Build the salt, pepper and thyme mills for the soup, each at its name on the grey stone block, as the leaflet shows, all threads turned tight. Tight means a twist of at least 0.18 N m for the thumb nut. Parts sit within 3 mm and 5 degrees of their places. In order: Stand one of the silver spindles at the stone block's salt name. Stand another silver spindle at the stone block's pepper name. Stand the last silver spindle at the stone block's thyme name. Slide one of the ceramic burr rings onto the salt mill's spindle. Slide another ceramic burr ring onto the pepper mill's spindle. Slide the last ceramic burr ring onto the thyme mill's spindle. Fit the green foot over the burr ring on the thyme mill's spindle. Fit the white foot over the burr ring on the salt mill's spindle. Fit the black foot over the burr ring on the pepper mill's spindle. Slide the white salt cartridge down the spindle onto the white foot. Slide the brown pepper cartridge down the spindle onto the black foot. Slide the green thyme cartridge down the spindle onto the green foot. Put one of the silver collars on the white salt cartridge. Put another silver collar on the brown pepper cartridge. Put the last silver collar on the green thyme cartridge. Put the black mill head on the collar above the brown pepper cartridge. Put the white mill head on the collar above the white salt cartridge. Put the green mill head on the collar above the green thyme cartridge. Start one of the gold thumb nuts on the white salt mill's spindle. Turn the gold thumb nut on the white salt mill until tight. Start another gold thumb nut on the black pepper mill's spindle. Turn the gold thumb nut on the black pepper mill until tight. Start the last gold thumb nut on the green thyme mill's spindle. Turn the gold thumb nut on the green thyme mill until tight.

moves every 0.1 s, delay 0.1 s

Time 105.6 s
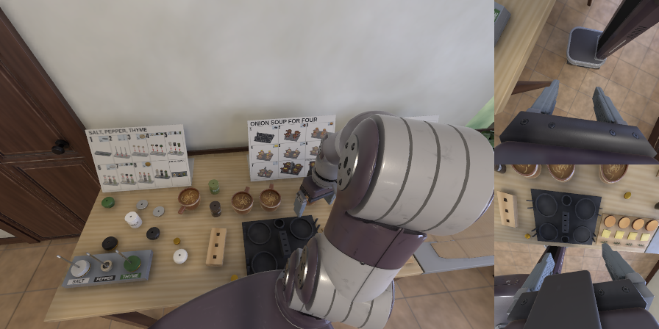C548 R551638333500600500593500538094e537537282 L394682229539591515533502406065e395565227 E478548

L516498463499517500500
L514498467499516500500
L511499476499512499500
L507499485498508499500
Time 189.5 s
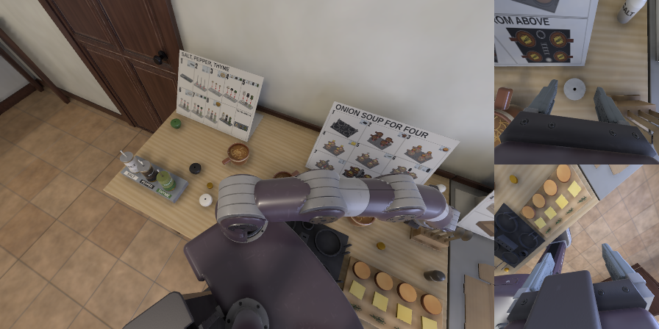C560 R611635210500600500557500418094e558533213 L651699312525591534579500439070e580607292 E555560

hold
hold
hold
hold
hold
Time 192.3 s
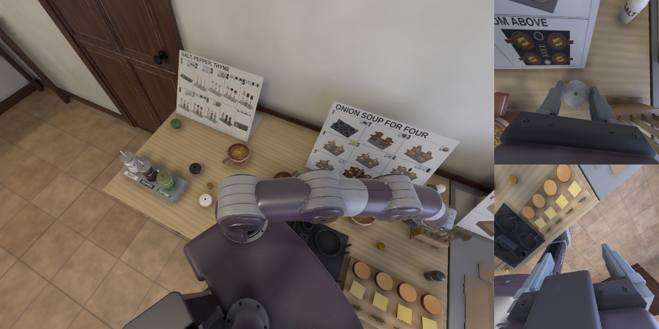C560 R611635210500600500557500418094e557533213 L652698313526590533579500439049e580609293 E555560

L479450506498493502500
L465459510496489503500
L453471514495485504500
L446482517494483504500
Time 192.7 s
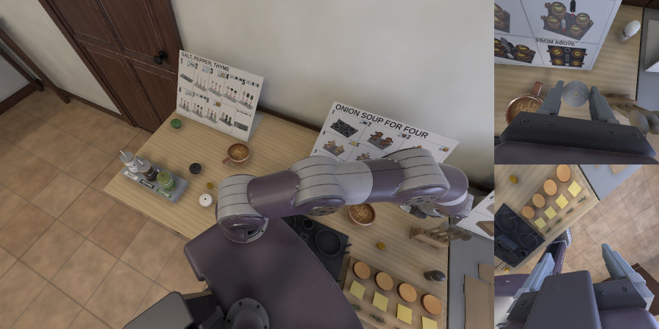C560 R611635210500600500557500418094e558533213 L641680316521592532585499448049e576587294 E555560

L444487517494482504500
L443489517494481504500
L442490517494481504500
L442490517494481503500
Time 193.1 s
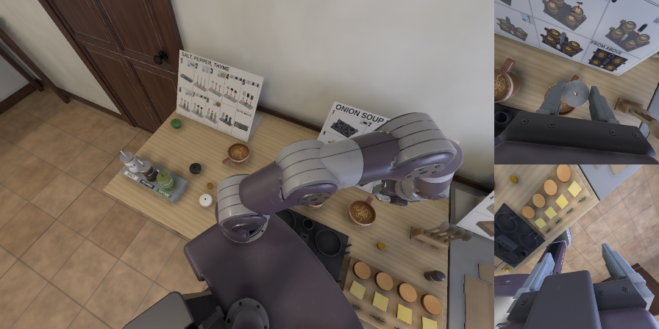C560 R611635210500600500557500418094e558533213 L619675323510595528596499472049e567571299 E555560

L443490517494481502500
L443490516495481501500
L443490516495482501500
L443489517495482501500
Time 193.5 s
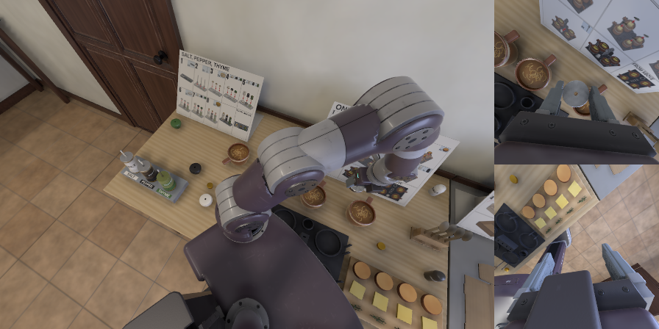C560 R611635210500600500557500418094e558533213 L596671330502598522600499498049e557560306 E555560

L444489517496482501500
L444490516497481501500
L444490517497481501500
L444489517498482500500
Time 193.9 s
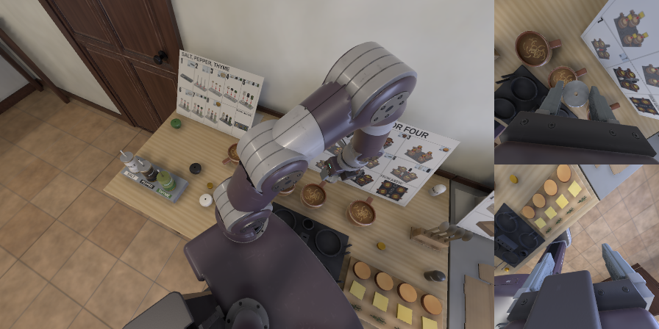C560 R611634210500600500557500418094e558533213 L573667337497599516597499524049e544552311 E555560

L444489516499482500500
L443491514499481501500
L442492512499481501500
L442494509500481501500
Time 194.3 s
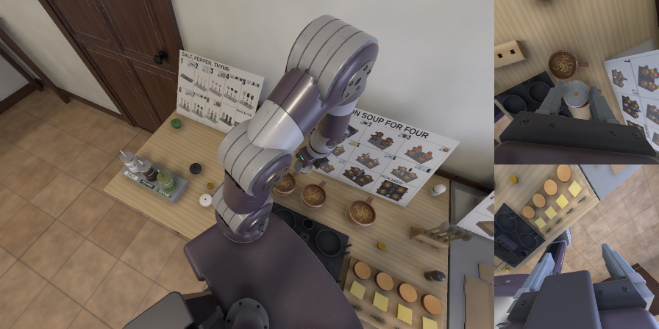C560 R611634210500600500557500418094e558533213 L550663343494599512587499549049e530545315 E555560

L441495506501481502500
L441497503501482502500
L440498501501482503500
L440499500502482504500
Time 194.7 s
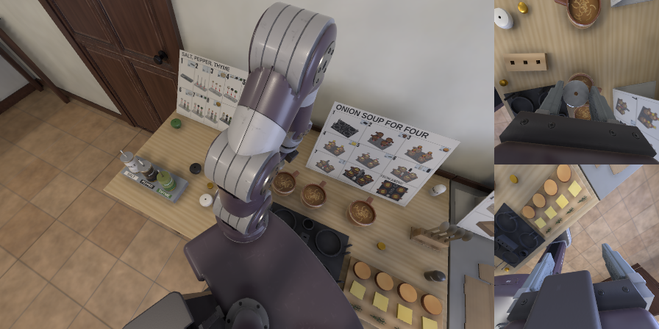C560 R611634210500600500557500418094e558533213 L526662345491599510572499570049e517542315 E555560

L440499499502481504500
L440498499502481504500
L440498499502482505500
L440498499502482506500
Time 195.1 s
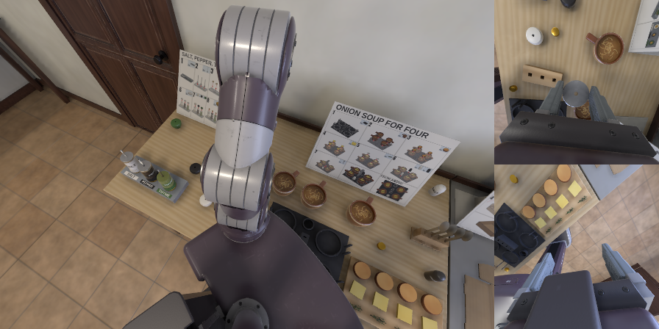C560 R611634210500600500557500418094e559533213 L501662345485598509551499586049e506541314 E555560

L440498499502481507500
L440497499502481507500e480504501
L440497499502482507500e480505503
L439498498501482508500e480506505
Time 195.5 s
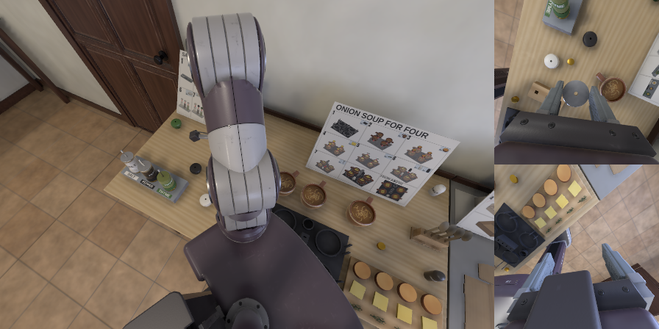C560 R611635210500600500557500418094e559533213 L477662345476597507526499597049e497543314 E555560

L439498498500481508500e480508506
L440497498500481508500
L441497498500482508500
L444498497500483508500
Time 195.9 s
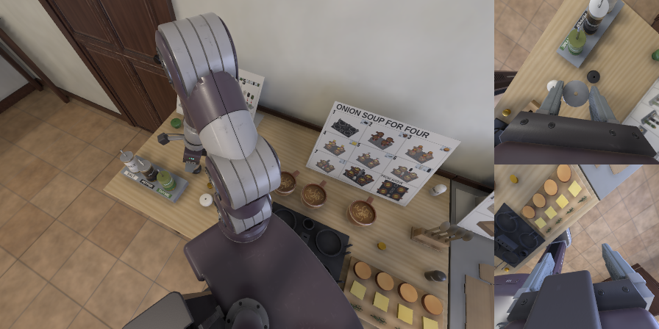C560 R612634210500600500557500418094e558533213 L452661344467594500500500600049e488545316 E555560

L450498497499485508500
L463497498499489506500
L477497499499493504500
L489498500500496503500
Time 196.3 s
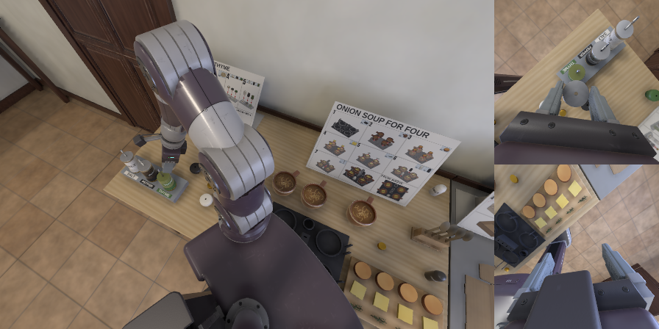C560 R612634210500600500557500418094e559533213 L434661344460591492481500598049e479549320 E555560

hold
hold
hold
hold
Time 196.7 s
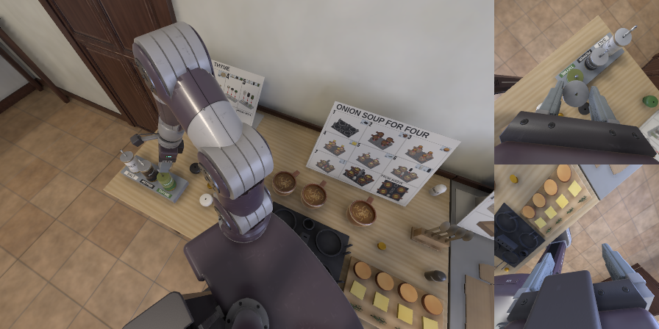C560 R612634210500600500557500418094e558533213 L432661344458591491479500598049e478550320 E555560

hold
L501500499
L502500499
L502499499
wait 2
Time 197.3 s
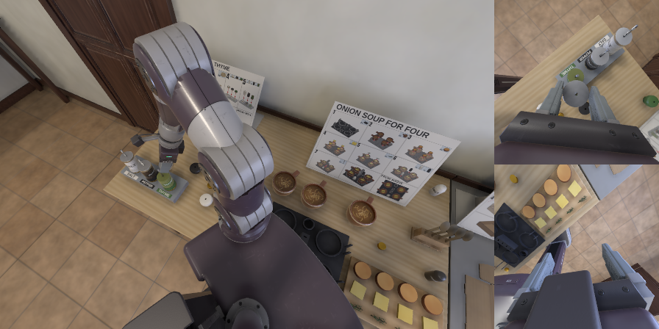C560 R612634210500600500557500418094e558533213 L432661343458591491479500598049e478550320 E555560

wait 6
L496500498
L489502497
L482503495
L479504495500500500500
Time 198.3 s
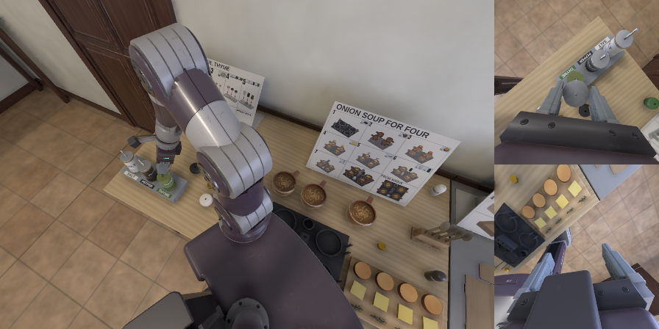C560 R611634210500600500557500418094e558533213 L429662343459591491479500598049e477550320 E555560

L485504496
L493504498
L499504500
L501503500
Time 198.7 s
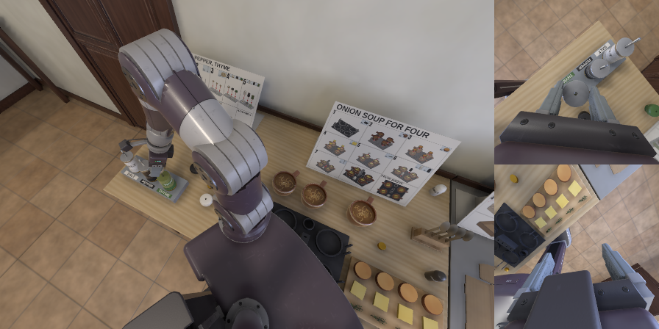C560 R612634210500600500557500418094e559533213 L424664341459591491479500598049e472552321 E555560

L501503500
L500503500
hold
hold
